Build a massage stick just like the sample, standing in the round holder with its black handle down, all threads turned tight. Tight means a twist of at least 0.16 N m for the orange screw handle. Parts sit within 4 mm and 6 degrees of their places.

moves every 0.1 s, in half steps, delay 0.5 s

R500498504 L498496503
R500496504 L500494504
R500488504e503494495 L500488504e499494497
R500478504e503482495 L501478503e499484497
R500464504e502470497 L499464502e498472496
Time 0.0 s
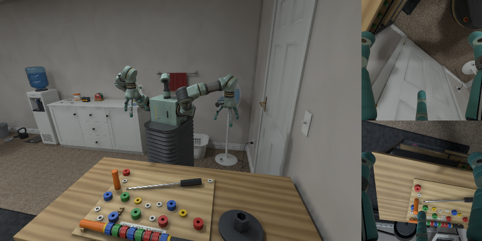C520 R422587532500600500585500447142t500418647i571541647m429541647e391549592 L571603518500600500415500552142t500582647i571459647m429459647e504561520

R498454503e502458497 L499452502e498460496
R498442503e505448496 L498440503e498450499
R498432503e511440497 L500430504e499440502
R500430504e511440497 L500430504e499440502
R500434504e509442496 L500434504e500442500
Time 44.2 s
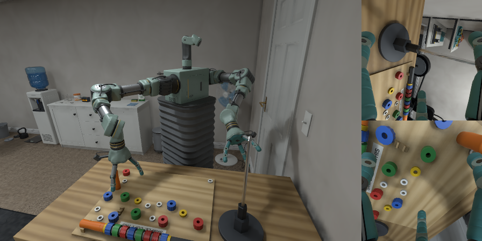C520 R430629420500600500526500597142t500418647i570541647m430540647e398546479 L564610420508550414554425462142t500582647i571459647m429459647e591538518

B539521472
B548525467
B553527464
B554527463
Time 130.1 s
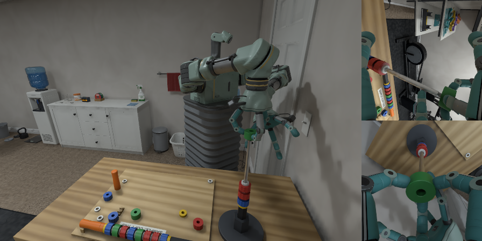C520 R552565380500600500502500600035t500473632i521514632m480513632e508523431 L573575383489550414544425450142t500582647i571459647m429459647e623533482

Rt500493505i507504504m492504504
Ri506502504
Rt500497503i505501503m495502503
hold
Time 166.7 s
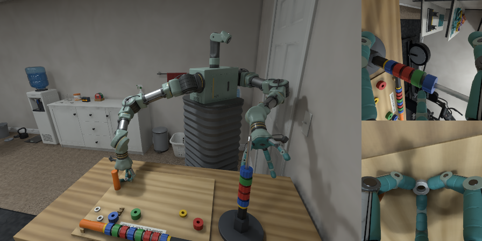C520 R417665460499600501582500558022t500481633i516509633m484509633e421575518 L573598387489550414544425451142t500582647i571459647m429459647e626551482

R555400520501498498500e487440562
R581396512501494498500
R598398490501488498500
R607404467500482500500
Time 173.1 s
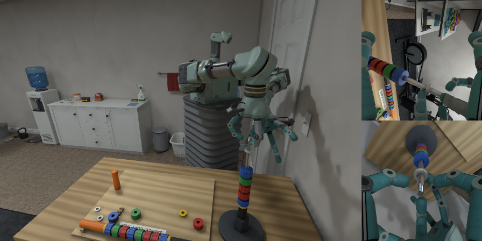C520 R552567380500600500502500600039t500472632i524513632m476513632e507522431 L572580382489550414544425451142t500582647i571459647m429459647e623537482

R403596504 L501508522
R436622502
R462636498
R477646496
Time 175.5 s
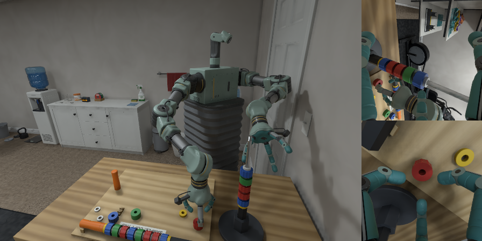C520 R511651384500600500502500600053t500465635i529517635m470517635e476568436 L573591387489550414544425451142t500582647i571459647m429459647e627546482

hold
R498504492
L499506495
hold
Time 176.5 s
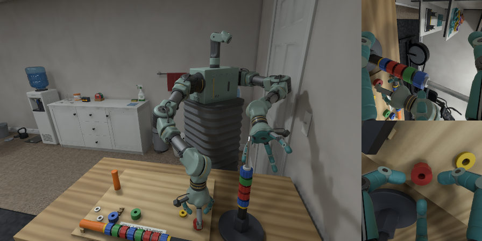C520 R510652383500600500502500600053t500465635i529517635m470517635e476569436 L573592387489550414544425451142t500582647i571459647m429459647e627546482

R501566494t500506497i496498497m504498497
R501550494t500507497
R500532493t500505498i496498498m504498498
R499518495i495497500m504498500
Rt500499500m504497500
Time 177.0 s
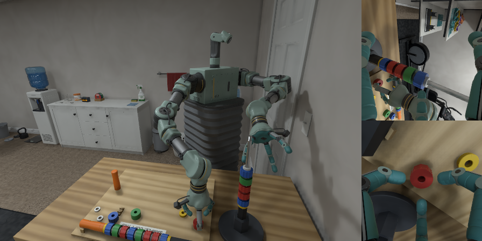C520 R511656384500600500502500600053t500465635i529517635m470517635e477570436 L573592387489550414544425451142t500582647i571459647m429459647e627546482

Rt500500499i496497500m504497500
Rt500506500i495497500m505497500
Rt500506500i500500499m500500499
Rt500502499i497498498m503499498
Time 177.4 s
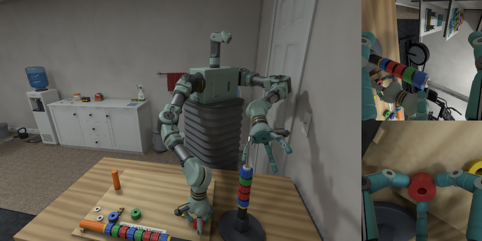C520 R511663383500600500502500600043t500472633i525515632m474515633e480575437 L573592387489550414544425451142t500582647i571459647m429459647e627546482

R500494493t500503498i493496496m507496496
R500474493t500504497i490494495m510493495
R504444493t500505497i491496495m509494495
R515414495i492496496
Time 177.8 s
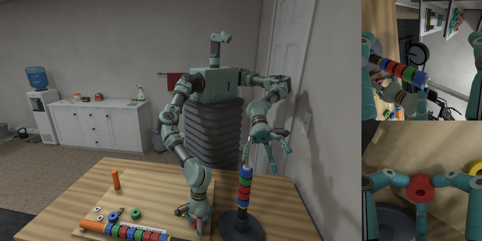C520 R511663384500600500502500600036t500473633i522513633m477513633e481575437 L573592387489550414544425451142t500582647i571459647m429459647e627546482

R525388493i492497496
R530372492
R530364492
R527362493
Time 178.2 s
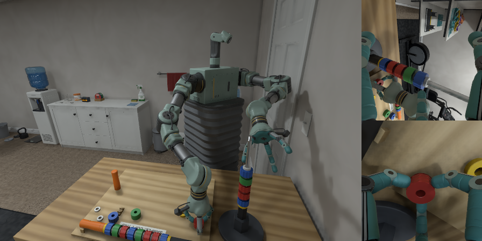C520 R511661383500600500502500600035t500473633i521512632m478512632e480575437 L573592387489550414544425451142t500582647i571459647m429459647e627546482

R523360492
R520358493
R517356494
R517356494
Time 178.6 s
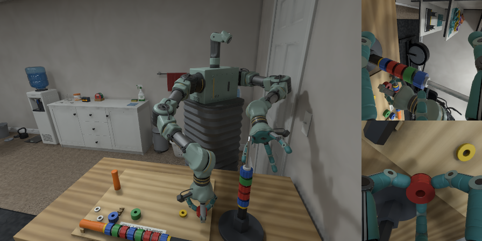C520 R514644383500600500502500600035t500473632i521512632m478512632e476566435 L573592387489550414544425451142t500582647i571459647m429459647e627546482

R517358494
R517358494
R517358494 L499492495
R517356494 L499474495
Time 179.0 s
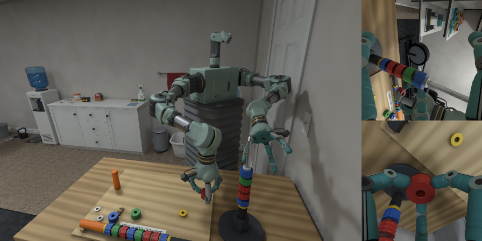C520 R518619383500600500502500600035t500473632i521512632m478512632e474552434 L573592387489550414544425451142t500582647i571459647m429459647e627546482

R517356494 L500450493
R517356494 L501430491
R525360493 L498426487
R537364492 L497436482
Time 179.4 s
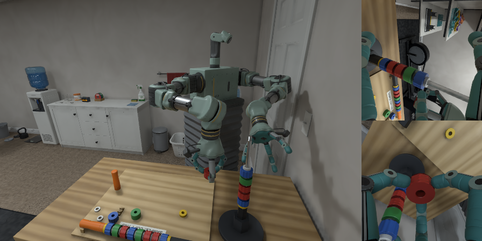C520 R521596382500600500502500600035t500473632i521512632m478512632e475540433 L573592387489550414544425451142t500582647i571459647m429459647e627546482

R562382490 L495452476
R591406486 L496468470
R611444484 L496478470
R616478484
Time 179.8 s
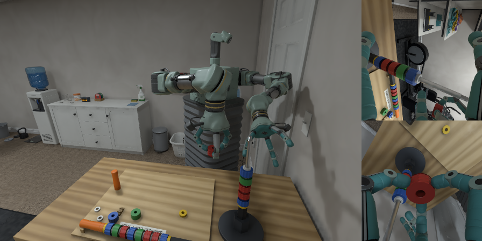C520 R524576382500600500502500600035t500473632i521512632m478512632e478531434 L573584387489550414544425451142t500582647i571459647m429459647e627541482

R604508484 L500496484500498500500
R584526486
R558530488i492498497m509496496
R531522490
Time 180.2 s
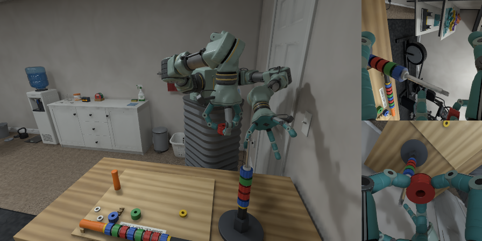C520 R535557381500600500502500600035t500473632i521512632m478512632e495517433 L573575384489550414544425451142t500582647i571459647m429459647e624535482

hold
hold
hold
hold
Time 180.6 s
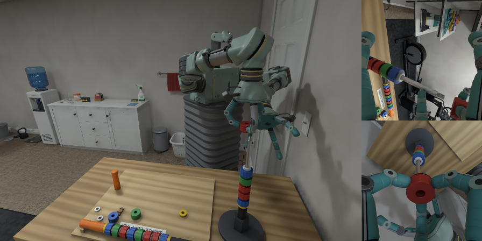C520 R549558380499600500502500600035t500473632i521512632m478512632e506517432 L573575382489550414545425451142t500582647i571459647m429459647e623535482

R501510494
R501518494
R500526493
R498530492
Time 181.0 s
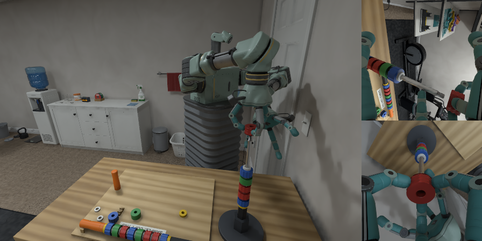C520 R552560380500600500502500600035t500473632i521512632m478513632e509518432 L572574383490550414544425451142t500582647i571459647m429459647e623534482

R498536492
R499540495t500504498i493498497m507497497
R499542495t500501499i498499499m503499499
R499542495t500499500i501500500m499500500
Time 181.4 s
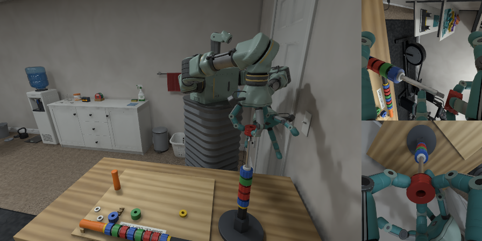C520 R552562380500600500502500600035t500473632i521512632m478513632e509519431 L573574383490550414545425451142t500582647i571459647m429459647e623534482

R500534496t500498500i502501500m498501500
R501524494t500497500i503502500m497501500
Rt500496500i503502499m497502499
Rt500493505i507505504m494504504
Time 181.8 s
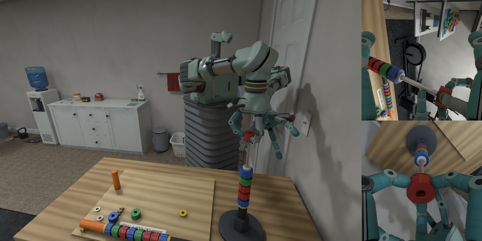C520 R552567380500600500502500600036t500473632i521512632m477513633e507523431 L573575383490550414545425451142t500582647i571459647m429459647e623534482

Rt500495504
R499502495t500497503
Ri502501501
hold
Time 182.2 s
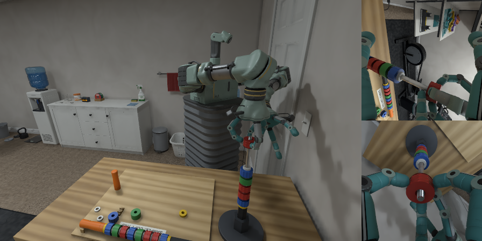C520 R552571380500600500502500600041t500470632i524514633m475514633e506525430 L573574383490550414544425451142t500582647i571459647m429459647e623534482

R499498495 L497508494
R500476493 L499532495
R500450493t500503498i497498496m503498496 L500560493
R493414489t500506496i496497496m504498496 L500578493
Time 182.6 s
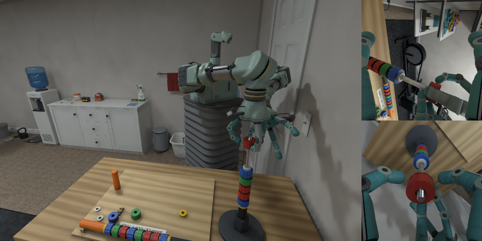C520 R552572380500600500502500600054t500465636i530518636m470518637e506525430 L573575383490550414544425451142t500582647i571459647m429459647e623534482

R478398482500502500500i496497497m504498497 L499580495
R443418467500504500500t500502498i496498499m503498499 L500566500
R403458453500508500500i496498500m504498500 L499550509
R369498451500510500500t500501500 L502534517
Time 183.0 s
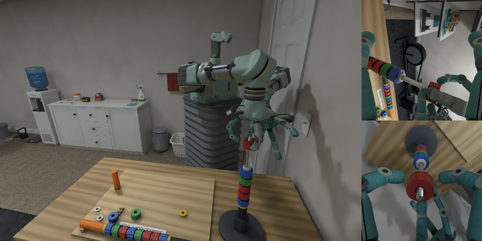C520 R551570380500600500502500600054t500465636i530518636m470518637e506525430 L573576383490550414544425451142t500582647i571459647m429459647e623535482

R349522461500512500500t500502500m502499500 L500518523
R345534484500514500500t500502500 L499496525e546478513
R346540503500514500500t500502500 L500474523e545460514
R349542521500514500500t500502500 L501452514e539448513
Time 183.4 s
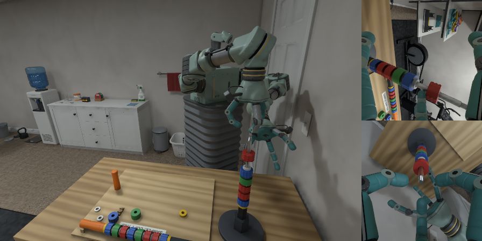C520 R545555377500600500503500600042t500470633i524514633m475515633e509516433 L573588383490550414545425451142t500582647i571459647m429459647e623544481

R353544530500514500500 L501440505
R355546534500516500500 L502434497
R357548535502516501500 L502438492
R356550537503516499500 L502458492
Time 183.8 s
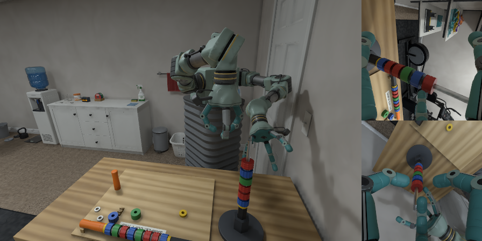C520 R525558373500600500509500600038t500472633i523513633m477514633e498517433 L573589387490550414544425451142t500582647i571459647m429459647e626545482

R356548537503516499500 L501476494
R353548537503516499500
R353548537500516500500
R353548537500516500500
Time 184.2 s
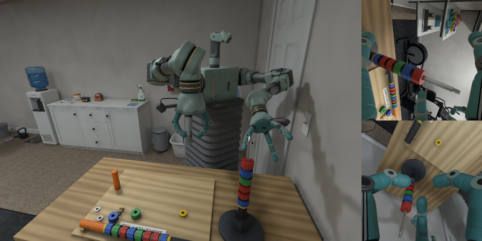C520 R502565379500600499517501599037t500474633i523513633m477514633e475521437 L573580389490550414544425452142t500582647i571459647m429459647e628538483

R354548536500514500500
R354548536502514501500
R353548535502516501500 L500504493
R353548535502516501500
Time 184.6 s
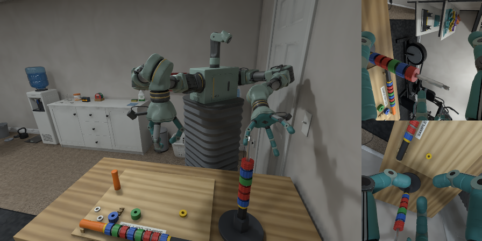C520 R479572385500600500526500597037t500474633i523513633m477514633e456527445 L574575389490550414545425451142t500582647i571459647m429459647e628533483

R352550536502516501500
R354552536502514501500
R353554535502514501500
R354558533502514501500
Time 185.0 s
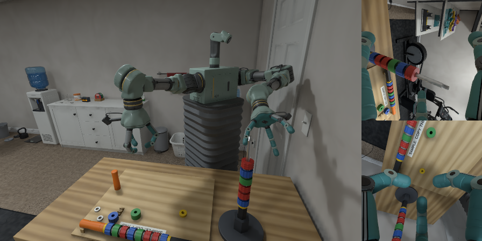C520 R457579392500600499533500594037t500474633i523513633m477514633e443534455 L573575389490550414544425451142t500582647i571459647m429459647e628533483

R355562531500514500500
R357568530500514500500
R364574527500512500500
R384576521502510501500
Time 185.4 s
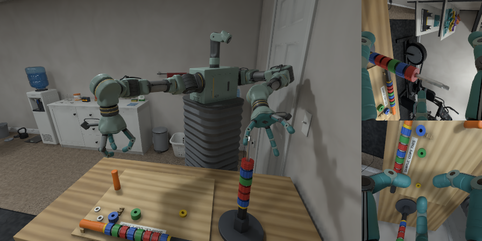C520 R432586399500600500542500591037t500474633i523513633m477514633e434541465 L574575389490550414544425451142t500582647i571459647m429459647e629533483

R410570512501506503500
R443552502
hold
hold
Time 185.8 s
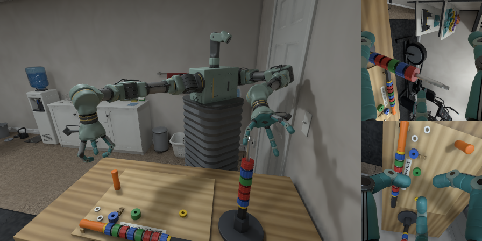C520 R412594405500600499548500588037t500474633i523513633m477514633e432544468 L573575389490550414544425451142t500582647i571459647m429459647e629533483

hold
hold
hold
R493514489e485514521 L497508494e517496507
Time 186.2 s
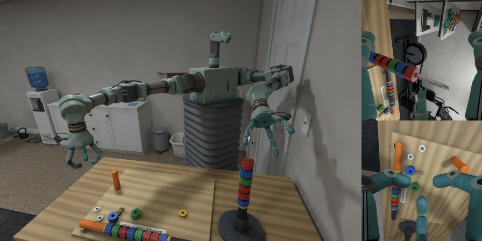C520 R399604408499600499551501586037t500474633i523513633m477514633e433545466 L574575389490550414545425451142t500582647i571459647m429459647e629533483

R493522489e485524521 L498518492e517506507
R494536490e485536521 L500530493e518520508
R495550488e485548521 L500544493e519534507
R495562488e485556521 L499556495e519544507
R494572487e486562520 L499566495e519552507
R494574487e486566520 L499570495e519556507
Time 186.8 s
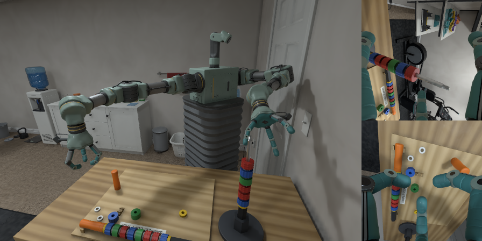C520 R399604408499600499551501586037t500474633i523513633m477514633e433545466 L574575389490550414544425451142t500582647i571459647m429459647e629533483

R494570487e486566520 L499566495e519554507
R495566488e485566521 L499562495e519552507
R494566490e485564521 L500560493e519550507
R494564490e485562521 L500558493e519548507
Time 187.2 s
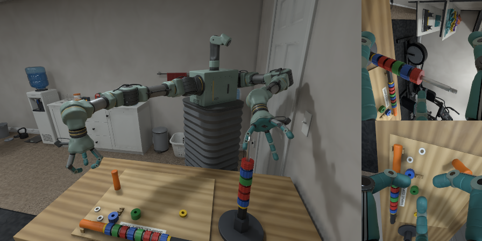C520 R399611408499600499551501586037t500474633i523513633m477514633e433552466 L574582389490550414545425451142t500582647i571459647m429459647e628541483

R494562490e486562520 L500556493e517546507
R494564490e486562520 L499558495e517548507
R494562490e486562520 L499558495e517548507
R494566490e486562520 L499560495e518550506
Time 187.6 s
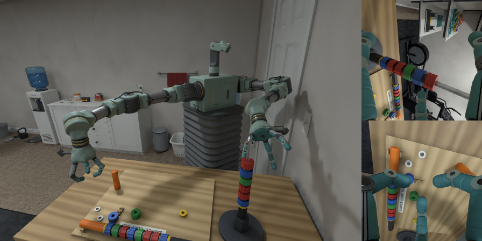C520 R399621408499600499551501586037t500474633i523513633m477514633e433562466 L573592389490550414544425451142t500582647i571459647m429459647e629551483

R494562490e486562520 L499558495e518548506
R494564490e486562520 L499560495e518548506
R494564490e487562518 L499560495e518548506
R494564490e487562518 L500560496e518548506
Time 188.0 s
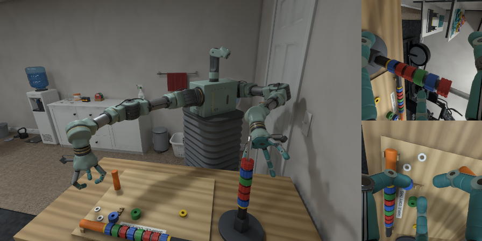C520 R399628408499600499551501586037t500474633i523513633m477514633e432568467 L574600389490550414545425451142t500582647i571459647m429459647e629557483

R494564490e487562518 L499560495e518548506
R494564490e487562518 L500558496e518548506
R494562490e487562518 L499558495e517548507
R494564490e487562518 L499558495e517550507
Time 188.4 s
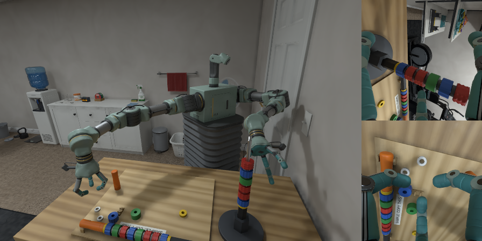C520 R399638408499600499551501586037t500474633i523513633m477514633e432579467 L573610389490550414545425451142t500582647i571459647m429459647e629568483

R494560490e487562518 L499556495e517546507
R494552490e487560518 L499548495e517540507
R496540491e487548518 L499534495e517528507
L499520495
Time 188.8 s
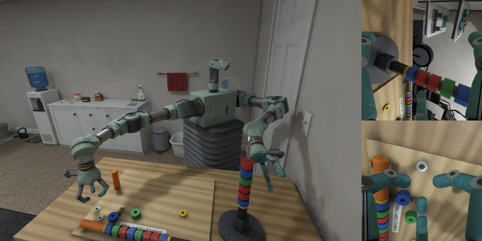C520 R399646408499600499551501586037t500474633i523513633m477514633e432586467 L573617389490550414544425451142t500582647i571459647m429459647e629575483

hold
hold
L500506496
hold
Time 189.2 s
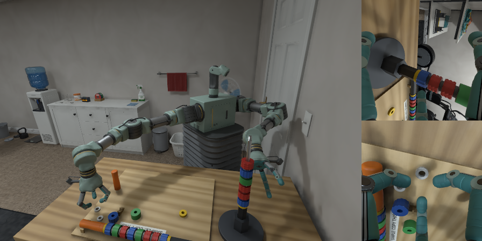C520 R398654408499600499551501586037t500474633i523513633m477514633e432594467 L573626389490550414545425451142t500582647i571459647m429459647e629583483

hold
R494510490
R494520490501500498500
R494532490
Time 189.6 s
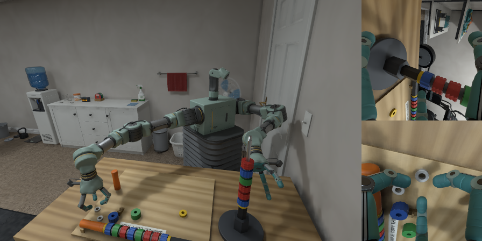C520 R399656408499600499551501586037t500474633i523513633m477514633e432598467 L573627389490550414544425451142t500582647i571459647m429459647e629586483

R493544492
R493550492502500497500t500504500i496498500m504497500
R493546492i496497500m505497500
R493542492t500504500i495497500m505497500
R493532492t500503500i495497500m505497500
R492524491t500503500i495497500m505497500
